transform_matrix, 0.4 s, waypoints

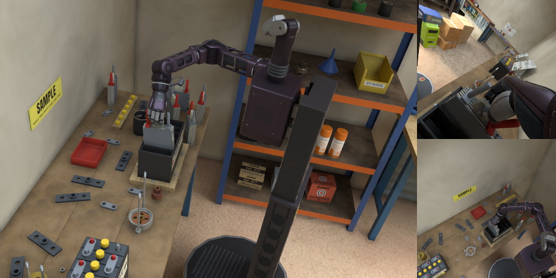R 429 90 1053, 0 0 -100, -38 92 0, 6, tips 12 31 104, 17 50 105, 2 48 105, -11 47 102, -23 45 92. Base. Camera -167 1325 2011, 24 -77 -59, -91 -39 13
matrix: -0.924 -0.383 0.003 0.429 -0.383 0.924 0.002 0.090 -0.004 0.001 -1.000 1.053; gripper: 0.006; thumb: 0.012 0.031 0.104; index: 0.017 0.050 0.105; middle: 0.002 0.048 0.105; ring: -0.011 0.047 0.102; little: -0.023 0.045 0.092
base: 0.000 0.000 0.000

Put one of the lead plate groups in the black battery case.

matrix: -0.924 -0.383 0.005 0.417 -0.383 0.924 0.003 0.085 -0.006 0.001 -1.000 0.951; gripper: 0.000; thumb: 0.014 0.067 0.083; index: 0.016 0.028 0.094; middle: 0.004 0.034 0.097; ring: -0.011 0.045 0.101
